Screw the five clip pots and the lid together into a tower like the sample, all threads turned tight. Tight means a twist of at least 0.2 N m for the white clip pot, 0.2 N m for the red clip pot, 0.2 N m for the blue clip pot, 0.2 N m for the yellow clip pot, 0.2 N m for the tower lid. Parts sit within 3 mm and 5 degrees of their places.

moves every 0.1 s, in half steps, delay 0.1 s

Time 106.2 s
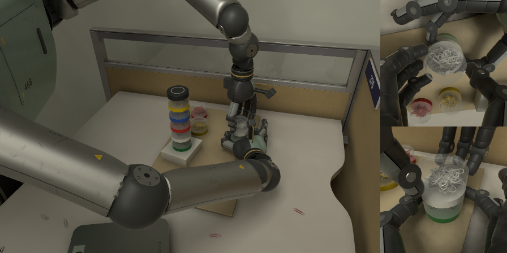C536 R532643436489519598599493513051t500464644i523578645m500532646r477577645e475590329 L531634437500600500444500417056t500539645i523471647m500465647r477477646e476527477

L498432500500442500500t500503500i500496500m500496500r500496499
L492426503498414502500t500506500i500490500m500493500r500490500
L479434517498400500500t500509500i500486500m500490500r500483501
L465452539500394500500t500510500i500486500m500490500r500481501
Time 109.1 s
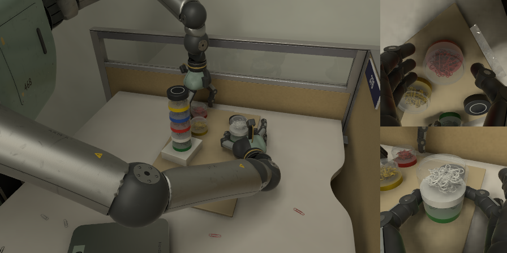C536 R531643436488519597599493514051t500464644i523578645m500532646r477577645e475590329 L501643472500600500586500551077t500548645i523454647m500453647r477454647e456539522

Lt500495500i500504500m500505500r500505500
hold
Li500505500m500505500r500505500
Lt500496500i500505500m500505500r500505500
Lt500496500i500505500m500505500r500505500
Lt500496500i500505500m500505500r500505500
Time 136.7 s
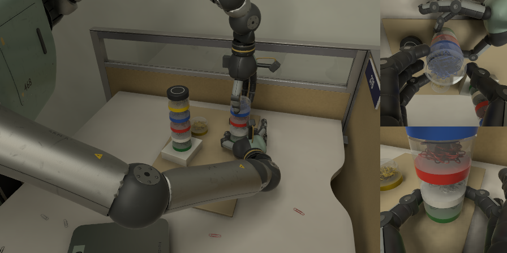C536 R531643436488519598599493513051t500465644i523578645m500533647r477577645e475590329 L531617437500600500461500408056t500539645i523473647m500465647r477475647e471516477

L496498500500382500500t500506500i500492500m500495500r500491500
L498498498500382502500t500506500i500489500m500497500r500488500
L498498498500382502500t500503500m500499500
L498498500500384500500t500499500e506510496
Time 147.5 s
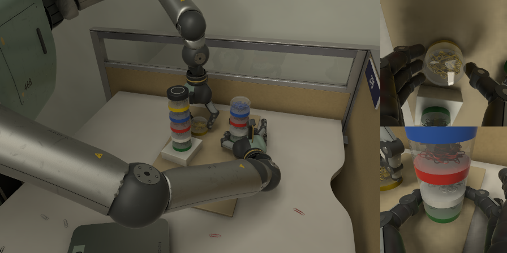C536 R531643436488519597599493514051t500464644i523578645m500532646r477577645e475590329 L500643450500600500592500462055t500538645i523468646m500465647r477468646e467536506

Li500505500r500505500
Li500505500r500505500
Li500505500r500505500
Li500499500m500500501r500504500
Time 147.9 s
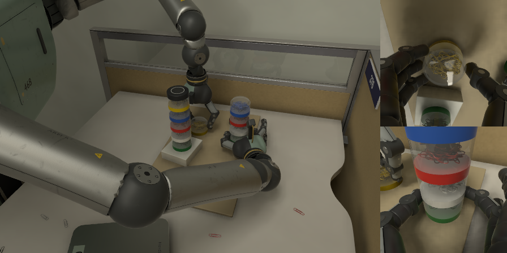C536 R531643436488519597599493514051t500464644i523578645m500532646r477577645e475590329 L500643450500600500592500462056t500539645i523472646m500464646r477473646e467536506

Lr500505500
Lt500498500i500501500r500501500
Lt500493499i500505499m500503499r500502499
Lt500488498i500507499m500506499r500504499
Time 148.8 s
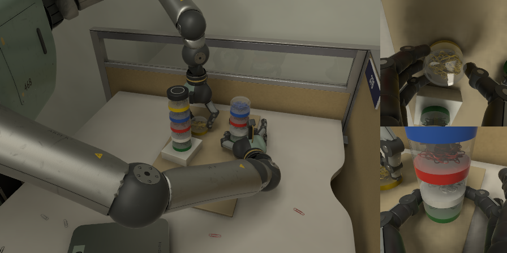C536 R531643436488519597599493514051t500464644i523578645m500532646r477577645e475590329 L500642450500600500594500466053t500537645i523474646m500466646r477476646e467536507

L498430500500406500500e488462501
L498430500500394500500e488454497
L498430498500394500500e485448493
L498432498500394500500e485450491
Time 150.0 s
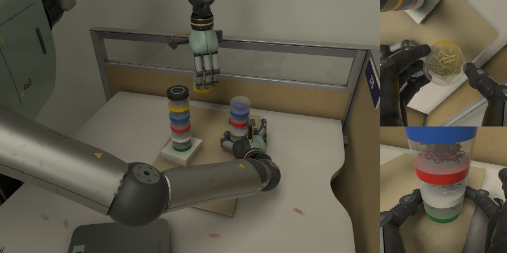C536 R531643436488519597599493514051t500464644i523578645m500532646r477577645e475590330 L507602447500600500468500595053t500537645i523474646m500466646r477476646e459510501

L560500476500392500500e534510443
L558500474500392500500e532514442
L560498476500392498500e532522444
L555502478500402498500e533530450
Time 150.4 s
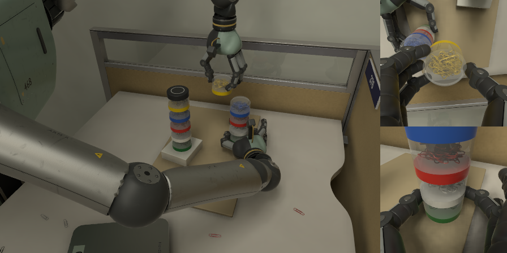C536 R531643436488519597599493514051t500464644i523578645m500532646r477577645e475590329 L521602441499600500409499541053t500537645i523474646m500466646r477476646e466511489

L549506481500412498500e531532454
L529506488500440498500
L510502495
L500498500500496500500
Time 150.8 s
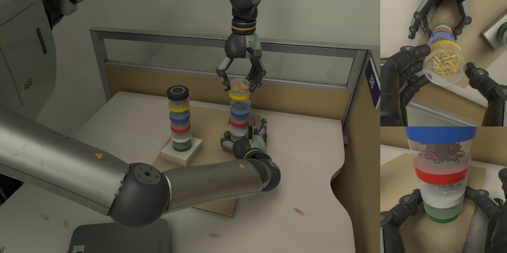C536 R531643436488519597599494514051t500464644i523578645m500532646r477577645e475590329 L531604437500600500402500480053t500537645i523474646m500466646r477476646e471516480

L496498500500500500500
L496498500
hold
L500506502
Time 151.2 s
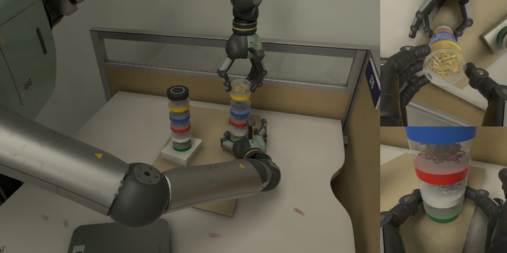C536 R531643436488519597599493513051t500464644i523578645m500532646r477577645e475590329 L531604437500600500402500478053t500537645i523474646m500466646r477476646e471516480

L500518502
L500522502
L500518500
L498510500500536498500
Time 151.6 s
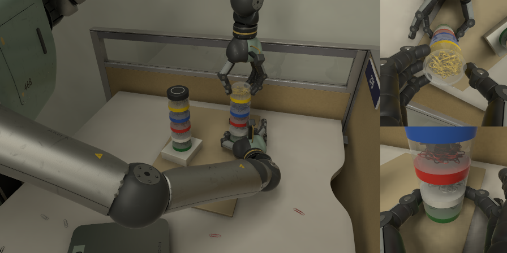C536 R531643436488519597599493513051t500464644i523578645m500532646r477577645e475590329 L532607437500600500402500478053t500537645i523474646m500466646r477476646e472518480

L498504498500584498500
L498498498500610498500e496478478
L498498498502618500500
L498498498502618500500
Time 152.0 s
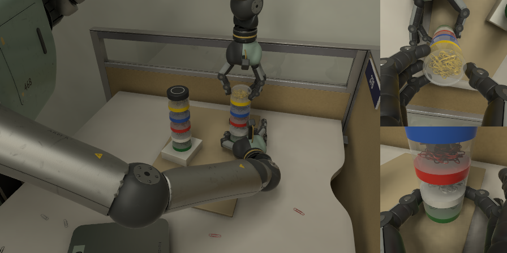C536 R531643436488519597599493513051t500464644i523578645m500532646r477577645e475590329 L532608437500600500404500529053t500537645i523474646m500466646r477476646e471516479

L498498498500616500500e492476478
L496498498500618498500
L496498498500618498500
L496498498500618500500
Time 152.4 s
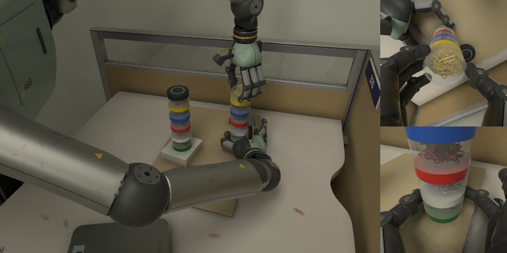C536 R531643436488519598599493513051t500464644i523578645m500532646r477577645e475590329 L531609437500600500461500592053t500537645i523474646m500466646r477476646e469510475

L496498500500614500500e499496488
L496498500500612500500e502502494
L496498502500612500500e502502496
L496498500502612498500e502502496
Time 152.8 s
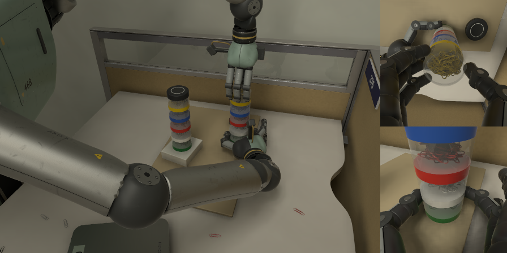C536 R531643436488519598599493513051t500464644i523578645m500532646r477577645e475590329 L531609437500600500536500593053t500537645i523474646m500466646r477476646e467508473

L496498500502614498500e502500494
L496498502500614500500e502500494
L496498502500616500500e502502496
L496498502500614500500
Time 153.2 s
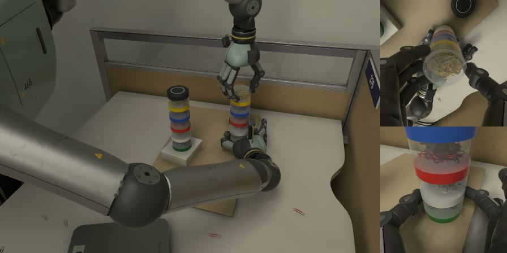C536 R531643436488519598599493513051t500464644i523578645m500532646r477577645e475590329 L531609437500600500597500526053t500537645i523474646m500466646r477476646e467507473

L498498502502612500500e501500492
L498498504502614498500e504506498
L498498504500612500500e504508502
L498498504500612500500e504504496
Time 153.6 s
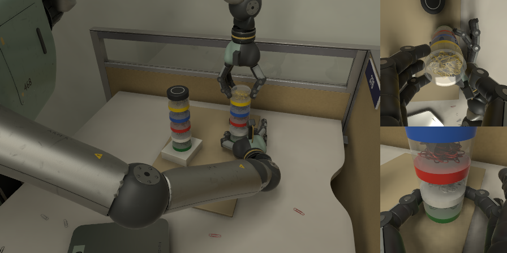C536 R531643436488519598599493513051t500464644i523578645m500532646r477577645e475590329 L531609437500600500583500444053t500537645i523474646m500466646r477476646e467506473

L500498502500614500500e503502492
L500498500502614500500e503504492
L500498500502614500500e506508494
L500498502500608500500e506508498
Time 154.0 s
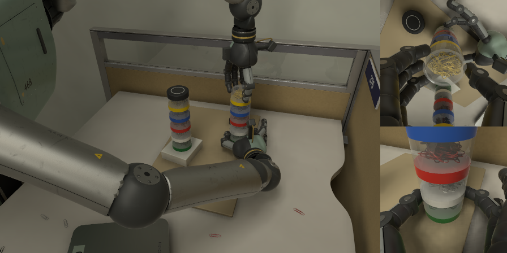C536 R531643436488519597599494513051t500464644i523578645m500532646r477577645e475590329 L531609438500600500514500401053t500537645i523474646m500466646r477476646e467506473

L500498502500570500500
L498498500500526500500
hold
hold
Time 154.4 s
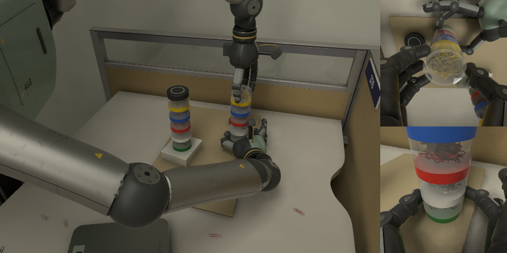C536 R531643436488519597599494513051t500464644i523578645m500532646r477577645e475590329 L531609438500600500462500407053t500537645i523474646m500466646r477476646e467506473

L498496502500502498500t500490499i500506499m500504500r500505499e508512501
L498496502500506500500t500496500i500502500m500502500r500502500e508516505
L498496502500508500500t500501500i500499500m500499500r500499500e508512501
L498498498500500500500e508514501
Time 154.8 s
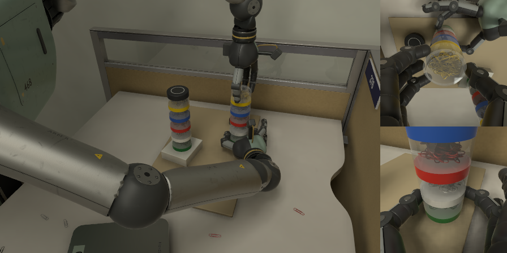C536 R531643436488519598599494513051t500464644i523578645m500532646r477577645e475590329 L531609438500600500461500408053t500537645i523474647m500466646r477476646e467507474

L498498498500456500500i500499500m500499500r500499500e519540519
L498498500500408500500t500501500i500499500m500499500r500499500
L496500502500386500500t500502500i500497500m500497500r500497500
L496500500500384500500t500505500i500493500m500495500r500492500
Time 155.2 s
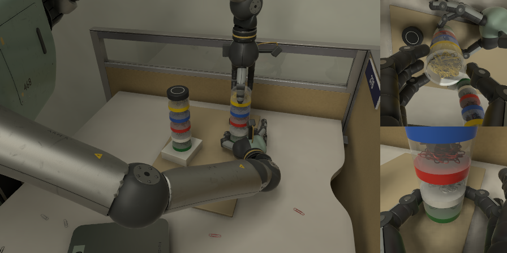C536 R531643436488519597599494514051t500464644i523578645m500532646r477577645e475590330 L531609438500600500491500400057t500540645i523473647m500465646r477474647e470513478

L496500500500382500500t500505500i500490500m500496500r500489500
L498498500500384500500t500503500i500491500m500498500r500489500e508518497
L498498498500384502500t500501500r500493500e505510492
L498498498500384500500t500498500e503502490
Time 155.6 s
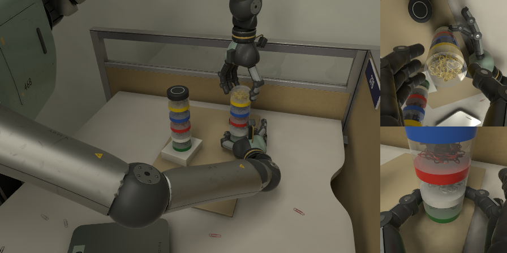C536 R531643436488519597599493514051t500464644i523578645m500532646r477577645e475590329 L531609438500600500571500429065t500544645i523465647m500461646r477465647e472518480

L498500498500382500500t500497500e504504494
L498498500500382500500e503504492
L498498500500382500500t500497500e504506494
L498498498500382500500e502504494
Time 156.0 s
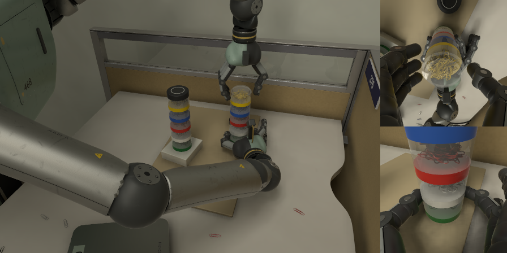C536 R531643436488519597599493514051t500464644i523578645m500532646r477577645e475590329 L531609438500600500600500508063t500542645i523462647m500461646r477462647e472518480

L498498498498384500500e502500494
L498498500500382500500e502504496
L496498500500382500500e504504494
L498500500500384500500e504504494
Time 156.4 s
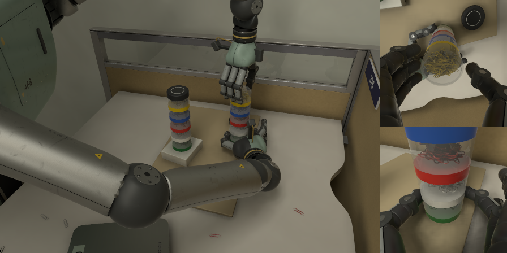C536 R531643436488519597599493514051t500464644i523578645m500532646r477577645e475590329 L532609437500600500557500582061t500541645i523462647m500461646r477462647e472518480

L498498500500384500500e504504494
L498498500498382500500e504504496
L498498500498382500500e504506496
L498498500500384500500e502504494
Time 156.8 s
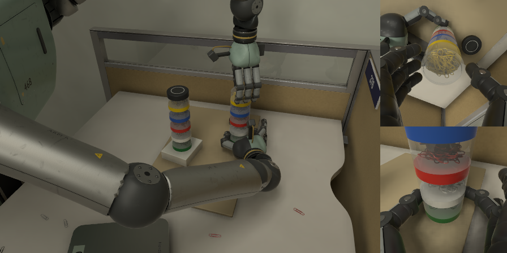C536 R531643436488519597599493514051t500464644i523578645m500532646r477577645e475590329 L532609437500600500473500596061t500540645i523462647m500461646r477462647e472518480

L496500498500384500500e503504492
L496498498500390500500e504504494
L498498500500432500500
L498498500500474500500
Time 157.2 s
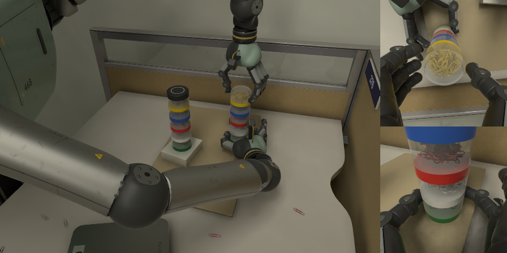C536 R531643436488519597599493514051t500464644i523578645m500532646r477577645e475590329 L531609437500600500410500544061t500540645i523462647m500461646r477462647e472519479

hold
hold
L496500502500504500500t500498500i500502500m500502500r500502500
L496500502500506500500t500495500i500505500m500505500r500505500
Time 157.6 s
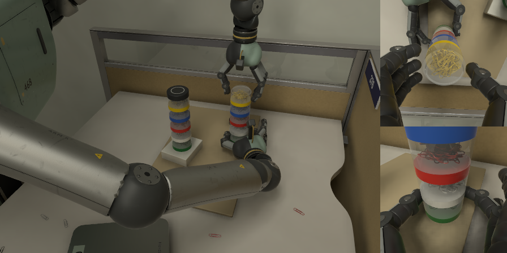C536 R531643436488519597599493514051t500464644i523578645m500532646r477577645e475590329 L532609437500600500406500533061t500540645i523462647m500461646r477462647e472519479

L498498500500508500500
L498498500500508500500t500495500i500505500m500505500r500505500
L498498500500508498500t500500499i500505500m500500501r500505500
L498498500500506498500i500505500r500505500
